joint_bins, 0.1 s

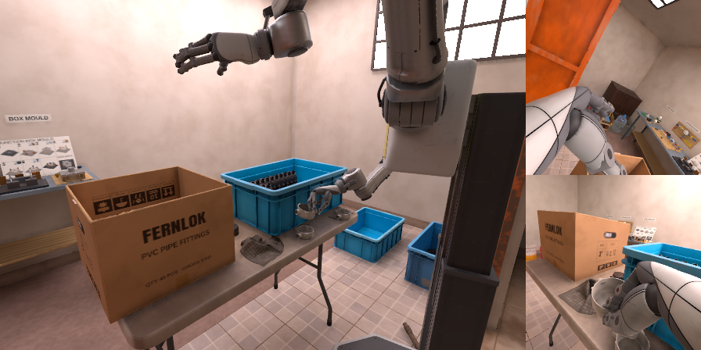R joints 6 56 -69 122 -40 -34 114, 392 -114 157, 16 52 -84, 96 12 26, 0, tips 17 39 134, 26 51 135, 7 54 135, -11 47 60. L joints -3 127 28 133 -125 76 -11, 538 378 706, 92 -14 -37, -19 -98 -9, 104, tips 9 10 133, 25 -112 135, 7 -113 135, -11 -113 131. Torso joints 864. Base. Camera 60 908 612, 48 -84 -26, -87 -50 -1

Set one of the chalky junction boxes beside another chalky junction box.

120 120 133 126 132 107 136 0 128 128 128 128 128 128 128 128 128 128 128 128 127 128 128 128 128 128 129 255 128 128 128 128 128 128 128 128 128 128 128 128 129 128 128 128
